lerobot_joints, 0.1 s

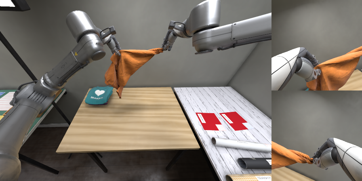R joints 127 73 -119 122 50 -44 105, 691 -178 506, 37 20 -91, 93 -6 36, 0, tips 19 51 132, 26 59 136, 7 54 134, -11 52 131. L joints 66 40 -33 119 39 -91 75, 687 76 481, 31 -36 -88, -95 -5 -31, 0, tips 18 -46 132, 24 -63 135, 6 -62 135, -12 -58 131. Torso joints 748. Base. Camera 141 -3 676, 76 -2 -65, -3 -100 0
{"right_j1.pos": 127.4, "right_j2.pos": 73.5, "right_j3.pos": -118.7, "right_j4.pos": 121.9, "right_j5.pos": 49.7, "right_j6.pos": -44.3, "right_j7.pos": 105.1, "right_grip.pos": 0, "right_thumb_x.pos": 18.7, "right_thumb_y.pos": 50.6, "right_thumb_z.pos": 132.4, "right_index_x.pos": 25.7, "right_index_y.pos": 58.7, "right_index_z.pos": 136.4, "right_middle_x.pos": 6.9, "right_middle_y.pos": 54.3, "right_middle_z.pos": 133.6, "right_ring_x.pos": -11.3, "right_ring_y.pos": 51.8, "right_ring_z.pos": 131.4, "left_j1.pos": 66.5, "left_j2.pos": 40.2, "left_j3.pos": -32.8, "left_j4.pos": 119.0, "left_j5.pos": 39.4, "left_j6.pos": -91.5, "left_j7.pos": 75.1, "left_grip.pos": 0, "left_thumb_x.pos": 18.0, "left_thumb_y.pos": -46.0, "left_thumb_z.pos": 132.0, "left_index_x.pos": 24.1, "left_index_y.pos": -63.2, "left_index_z.pos": 135.1, "left_middle_x.pos": 5.8, "left_middle_y.pos": -61.9, "left_middle_z.pos": 135.0, "left_ring_x.pos": -11.7, "left_ring_y.pos": -57.7, "left_ring_z.pos": 130.9, "t1.pos": 747.9, "forward.pos": 0.0, "left.pos": 0.0, "turn_left.pos": 0.0}

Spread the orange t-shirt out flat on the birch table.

{"right_j1.pos": 126.1, "right_j2.pos": 74.8, "right_j3.pos": -118.3, "right_j4.pos": 121.9, "right_j5.pos": 48.1, "right_j6.pos": -41.4, "right_j7.pos": 104.1, "right_grip.pos": 0, "right_thumb_x.pos": 19.7, "right_thumb_y.pos": 67.6, "right_thumb_z.pos": 124.4, "right_index_x.pos": 22.0, "right_index_y.pos": 43.8, "right_index_z.pos": 130.0, "right_middle_x.pos": 6.5, "right_middle_y.pos": 50.4, "right_middle_z.pos": 131.7, "right_ring_x.pos": -11.3, "right_ring_y.pos": 51.8, "right_ring_z.pos": 131.4, "left_j1.pos": 68.5, "left_j2.pos": 40.8, "left_j3.pos": -33.1, "left_j4.pos": 117.9, "left_j5.pos": 40.5, "left_j6.pos": -91.7, "left_j7.pos": 72.6, "left_grip.pos": 0, "left_thumb_x.pos": 19.1, "left_thumb_y.pos": -63.4, "left_thumb_z.pos": 124.5, "left_index_x.pos": 22.9, "left_index_y.pos": -49.0, "left_index_z.pos": 129.4, "left_middle_x.pos": 5.7, "left_middle_y.pos": -55.0, "left_middle_z.pos": 131.9, "left_ring_x.pos": -11.7, "left_ring_y.pos": -57.7, "left_ring_z.pos": 131.2, "t1.pos": 747.9, "forward.pos": -0.1, "left.pos": -0.1, "turn_left.pos": 0.0}
